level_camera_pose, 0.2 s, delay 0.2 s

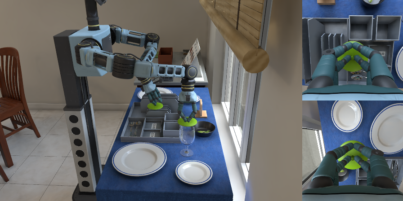R 147 616 1113, -2 97 -24, -99 0 10, 0, tips 19 -4 131, 19 9 131, -19 11 131, -19 -11 131. L 10 669 1428, 43 90 -2, -9 2 -100, 0, tips 19 6 131, 19 -7 131, -19 -11 132, -19 11 131. Base. Camera 1591, -2 42 91, 100 4 0
R537654528498597476401500510000t500500500i500500500m500500500r500500500 L502667607543590498491502400000t500500500i500500500m500500500r500500500 B500500500

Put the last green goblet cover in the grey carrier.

Rt500502499i500496499m500493497r500507497 L498689600543590497490502400000t500498500i500503499m500507497r500493498
